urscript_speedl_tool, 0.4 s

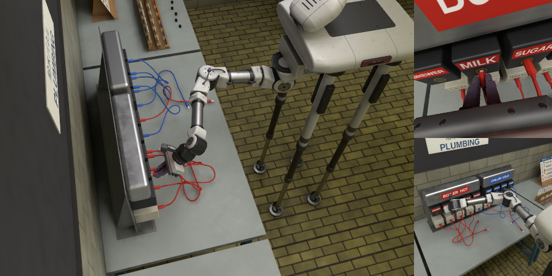R -163 1434 822, -70 69 -17, -24 -1 97, 12. Base. Camera 1640, 2 82 57, 100 -3 0

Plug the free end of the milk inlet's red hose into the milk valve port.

speedl(in_tool([0.015, 0.000, 0.019, 0.00, 0.00, 0.00]), a=5)
rq_move(255)
set_base([0.000, 0.000, 0.000])
